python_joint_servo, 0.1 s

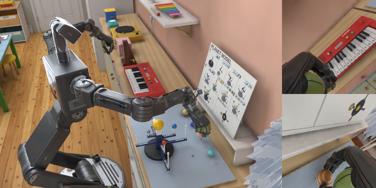R joints 91 65 -103 82 55 -83 101, 512 -528 843, 0 0 -100, 23 -97 0, 31, tips 14 21 124, 24 67 125, 6 67 125, -10 40 59, -21 40 53. L joints 131 86 -110 125 95 -71 16, 390 312 1015, 0 0 -100, -91 42 0, 0, tips 15 -43 124, 24 -51 125, 5 -51 125, -10 -41 61, -22 -40 55. Torso joints 345. Base. Camera -257 -1346 1802, 39 74 -54, 87 -50 -5
right.servo_j([1.586, 1.127, -1.797, 1.438, 0.961, -1.449, 1.756])
right.gripper.move(0.031)
right.move_thumb(0.014, 0.021, 0.124)
right.move_index(0.024, 0.067, 0.125)
right.move_middle(0.006, 0.067, 0.125)
right.move_ring(-0.010, 0.040, 0.059)
right.move_little(-0.021, 0.040, 0.053)
left.servo_j([2.292, 1.505, -1.911, 2.175, 1.659, -1.231, 0.271])
left.gripper.move(0.000)
left.move_thumb(0.015, -0.043, 0.124)
left.move_index(0.024, -0.051, 0.125)
left.move_middle(0.005, -0.051, 0.125)
left.move_ring(-0.010, -0.041, 0.061)
left.move_little(-0.022, -0.040, 0.055)
torso.move(0.345)
base.move(0.000, 0.000, 0.000)

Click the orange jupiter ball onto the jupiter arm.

right.servo_j([1.645, 1.138, -1.793, 1.453, 0.979, -1.498, 1.722])
right.gripper.move(0.016)
right.move_thumb(0.015, 0.033, 0.122)
right.move_index(0.023, 0.062, 0.124)
right.move_middle(0.006, 0.062, 0.123)
right.move_ring(-0.010, 0.041, 0.058)
right.move_little(-0.021, 0.041, 0.052)
left.servo_j([2.293, 1.505, -1.910, 2.175, 1.660, -1.232, 0.271])
left.move_thumb(0.015, -0.045, 0.123)
left.move_index(0.024, -0.049, 0.125)
left.move_middle(0.006, -0.049, 0.124)
left.move_little(-0.021, -0.040, 0.054)
